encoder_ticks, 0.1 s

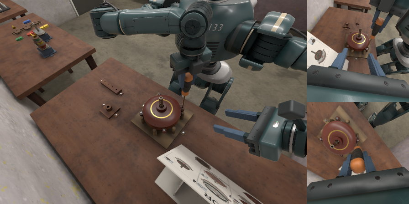R joints 106 2 -77 104 -72 99 -134, 290 71 248, 1 1 -100, -86 51 0, 29. L joints 105 83 -93 112 -33 73 -70, 369 235 272, -1 -84 -54, -100 6 -7, 54. Torso joints 379. Base. Camera 604 220 623, -39 -41 -82, -64 77 -8
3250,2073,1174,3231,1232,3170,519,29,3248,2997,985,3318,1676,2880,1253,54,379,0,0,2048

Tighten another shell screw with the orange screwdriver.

3242,2076,1166,3239,1223,3163,500,0,3248,2996,985,3317,1677,2881,1254,54,378,0,0,2048
